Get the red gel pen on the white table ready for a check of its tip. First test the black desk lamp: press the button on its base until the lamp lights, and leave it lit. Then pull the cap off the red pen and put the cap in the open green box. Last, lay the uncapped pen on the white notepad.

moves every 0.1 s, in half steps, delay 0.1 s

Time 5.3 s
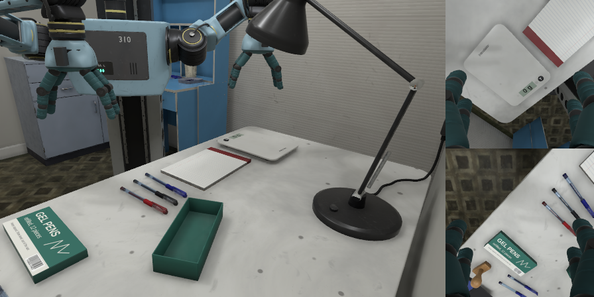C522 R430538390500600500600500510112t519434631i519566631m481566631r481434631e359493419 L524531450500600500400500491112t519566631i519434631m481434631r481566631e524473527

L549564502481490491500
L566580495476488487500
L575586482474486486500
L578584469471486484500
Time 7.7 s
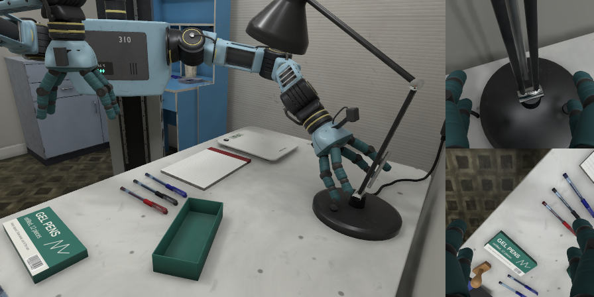C522 R430538390500600500600500510112t519434631i519566631m481566631r481434631e359493419 L573567379550562440418511444112t519566631i519434631m481434631r481566631e543521488

hold
hold
hold
L497496503
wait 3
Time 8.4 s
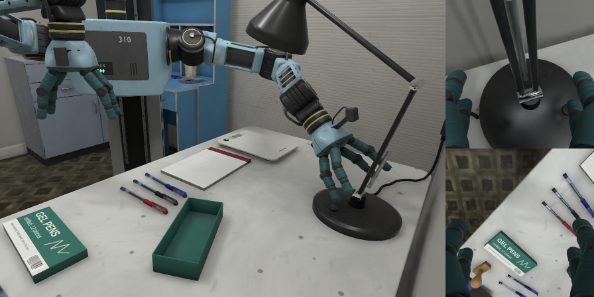C522 R430538390500600500600500510112t519434631i519566631m481566631r481434631e359493419 L573567379550562439418511443112t519566631i519434631m481434631r481566631e543521488

hold
L499502503
L499506503
L498510501
L498512501
L496512502
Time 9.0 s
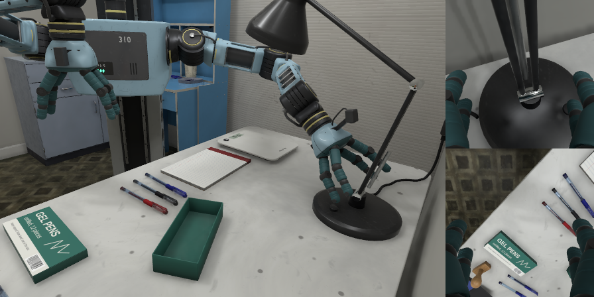C522 R430538390500600500600500510112t519434631i519566631m481566631r481434631e359493419 L573567379550562439418511443112t519566631i519434631m481434631r481566631e543521488

L497512503
L497512503
L499512503
L498512501
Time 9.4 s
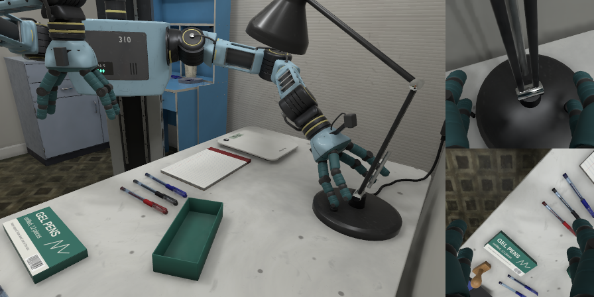C522 R430538390500600500600500510112t519434631i519566631m481566631r481434631e359493419 L573570379550562439418511444112t519566631i519434631m481434631r481566631e543522488

L498512501
L498498501
hold
hold
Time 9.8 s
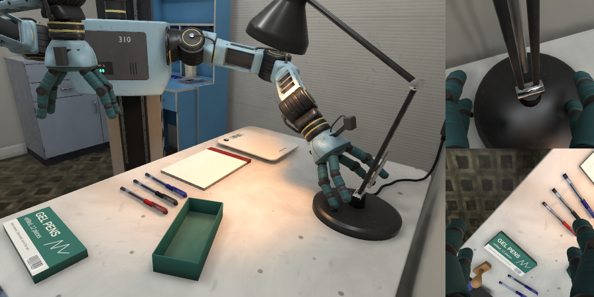C522 R430538391500600500600500510112t519434631i519566631m481566631r481434631e359493419 L573571379550561439418510443112t519566631i519434631m481434631r481566631e542523488

hold
hold
hold
R490504498501496493500t500503500i500497500m500497500r500503500 L491486509t500497500i500504500m500504500r500496500
R482510495502492484500t500512500i500488500m500488500r500512500 L479474516502498499500t500488500i500512500m500512500r500488500
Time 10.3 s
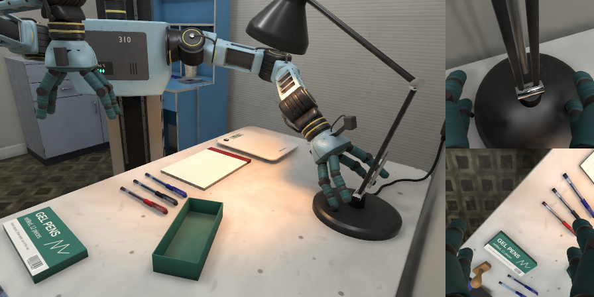C522 R430538390500600500600500510112t519434631i519566631m481566631r481434631e359493419 L573571379550562439418510443112t519566631i519434631m481434631r481566631e542522488

R472518491503486472500 L457468530503496503500t500488500i500512500m500512500r500488500
R466524487503480463500t500511500i500489500m500489500r500511500 L436470538505494506500t500489500i500511500m500511500r500489500
R464528483503478459500t500511499i500490499m500490499r500510499 L420480541506494508500t500489500i500511500m500511500r500489500
R465532481503478459500t500511497i500489499m500489499r500511499 L413488537509492509500t500489497i500511498m500511498r500489498
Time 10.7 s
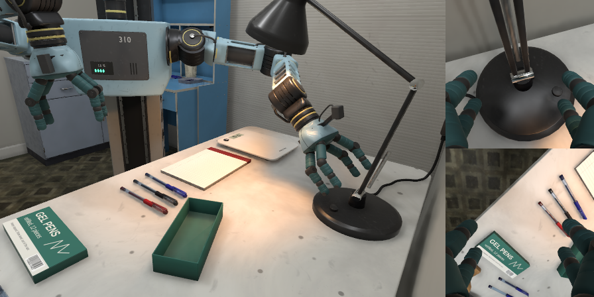C522 R426540389514599502598486517092t519446631i519554632m481554632r481446632e349497418 L567567383550563441419510442092t519554631i519446631m481446631r481555631e543518491

R470534476503478459500t500511492i500489495m500489495r500511495 L409496532509492511500t500489492i500511494m500511494r500489494
R474536477503478459500t500516484i500488487m500487487r500512487 L407500527510492513500t500486485i500512487m500512487r500488487
R480538474503478459500t500515483i500483482m500483482r500517482 L403504519510490513500t500485484i500516483m500516483r500483483
R486538473503478459500t500512486i500486484m500486484r500514484 L404504515511490515500t500487487i500514485m500514485r500486485
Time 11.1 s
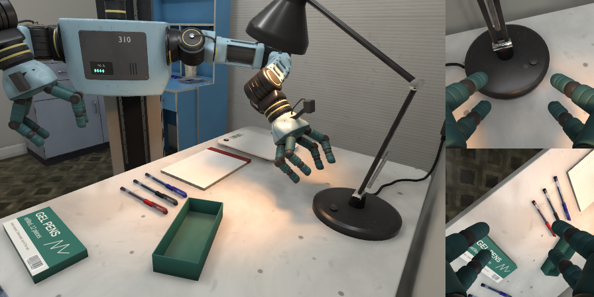C522 R422547384539591509586460530059t519465621i519540625m481539625r481460625e337507420 L549566389548570447421508439060t519536621i519461624m481461624r481539624e544517492

R497538473503478459500t500509491i500489488m500489488r500511488e485550507 L403506509511490515500t500491491i500511489m500511489r500489489
R506538473503478459500t500509496i500491493m500492493r500509493 L403506504511488515500t500492495i500509493m500509493r500492493
R515534476503478457500i500492496m500492496r500508496 L402508500511488515500t500491497i500508496m500508496r500492496
R522530477503478457500t500505500i500492498m500492498r500508498 L403506498511488515500t500491499i500509498m500509498r500491498
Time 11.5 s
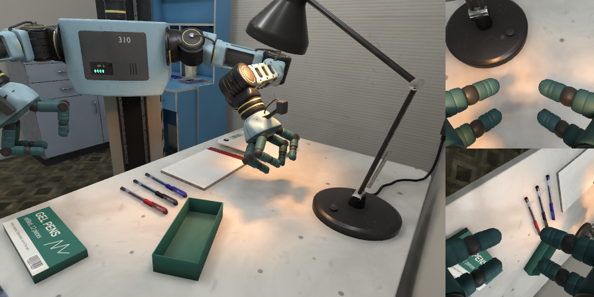C522 R421553380556581517572442539034t519476609i519526611m481526611r481474611e333516421 L535567390546576454424505435035t519525610i519474611m481473611r481526611e542524486

R530526478503478457500t500503500i500497499m500496499r500503499 L404508495511490515500t500495500i500508499m500508499r500492499
R535522480503478459500t500502499i500497498m500497498r500503498 L404508491511490515500t500497500
R539518485503478459500t500507496i500490494m500491494r500510494 L405508488511490515500t500496498i500506497m500506497r500494497
R540514486503480459500t500502499i500496498m500496498r500504498 L404510486511490515500t500499499i500501499m500501499r500499499
